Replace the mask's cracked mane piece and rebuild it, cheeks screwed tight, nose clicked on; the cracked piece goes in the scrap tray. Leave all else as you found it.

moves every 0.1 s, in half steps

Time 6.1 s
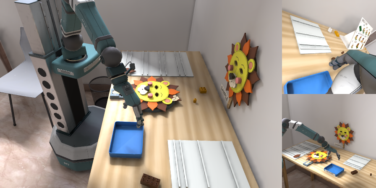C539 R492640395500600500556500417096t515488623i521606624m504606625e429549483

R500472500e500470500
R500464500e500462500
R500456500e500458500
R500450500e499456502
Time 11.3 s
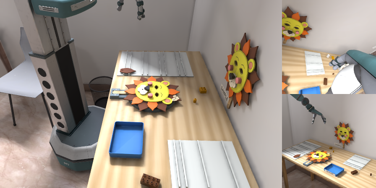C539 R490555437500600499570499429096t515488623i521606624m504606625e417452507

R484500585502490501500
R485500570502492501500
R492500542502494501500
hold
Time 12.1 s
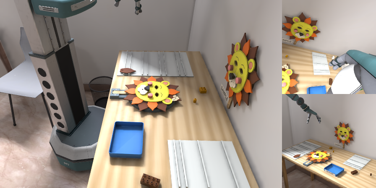C539 R487555451500600500574500433096t515488623i521606624m504606625e411450515

B500500498
R500500500 B500500492
B500500482
B500500471
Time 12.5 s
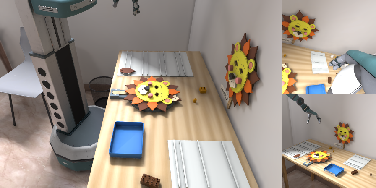C539 R485555448500600500572500431096t515488623i521606624m504606625e410450515

B500500461
R499500497 B500500452
B500500445
B500500437
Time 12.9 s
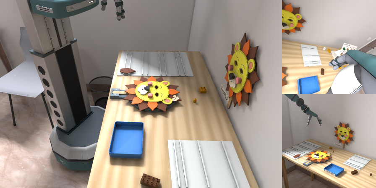C539 R472555435500600500562500421096t515488623i521606624m504606625e408450512

B500500431
B500500425
R498500499 B500500421
B500500417
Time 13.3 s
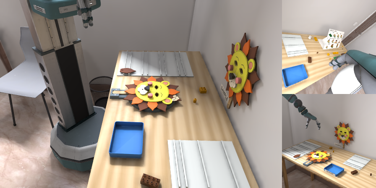C539 R450555419500600500543500410096t515488623i521606624m504606625e405450508

B500500416
B500500415
B500500415
B500500416
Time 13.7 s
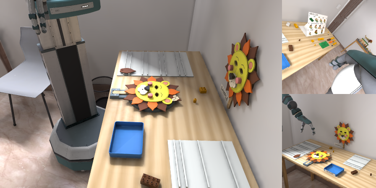C539 R421555408500600500520500402096t515488623i521606624m504606625e399450505

B500500419
B500500424
B500500429
B500500434
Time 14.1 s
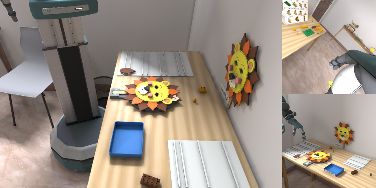C539 R395555403500600500498500400096t515488623i521606624m504606625e394450503

B500500441
B500500449
R500500500 B500500457
B500500467
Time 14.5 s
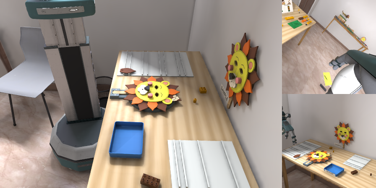C539 R378555404500600500485500401096t515488623i521606624m504606625e390450503

B500500476
R502500501 B500500486
B502500496
B512500508
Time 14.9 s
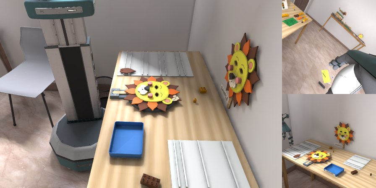C539 R373555404500600500480500402096t515488623i521606624m504606625e389450502

R501500498 B527500519
B543501528
B553502535
B558502538
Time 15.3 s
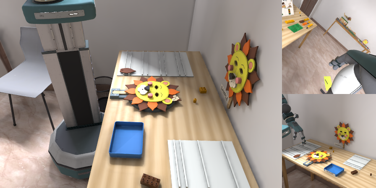C539 R387555385500600500489500401096t515488623i521606624m504606625e393450487

R502498501 B558502536
B553502533
B543501527
B529501517
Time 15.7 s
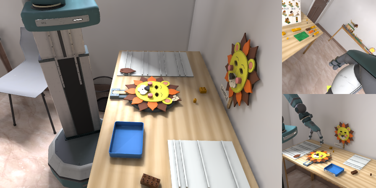C539 R404555365500600501498501400096t515488623i521606624m504606625e402450467

R496498507 B513500507
hold
hold
hold
